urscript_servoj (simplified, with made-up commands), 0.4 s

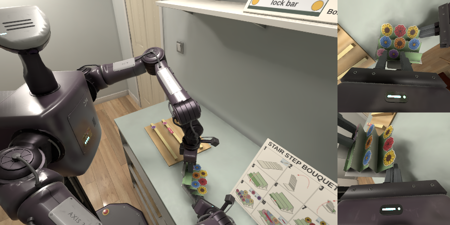R joints 69 35 -99 62 -44 51 68, 526 -80 48, -19 84 -51, 77 -19 -61, 0. L joints 104 10 -112 86 -70 14 -27, 499 3 147, 3 -2 -100, -23 -97 1, 34. Torso joints 786. Base. Camera 416 -489 787, 0 81 -59, 100 -3 -4
right: servoj([1.2120, 0.6154, -1.7237, 1.0900, -0.7602, 0.8965, 1.1929])
right: rq_move(254)
left: servoj([1.8138, 0.1694, -1.9473, 1.4986, -1.2284, 0.2359, -0.4743])
left: rq_move(177)
set_torso([0.786])
set_base([0.000, 0.000, 0.0000])

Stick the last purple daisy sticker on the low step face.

right: servoj([1.2120, 0.6157, -1.7238, 1.0894, -0.7600, 0.8976, 1.1925])
left: servoj([1.8090, 0.1147, -1.9321, 1.4652, -1.2390, 0.2424, -0.4508])
set_base([0.000, 0.000, -0.0002])
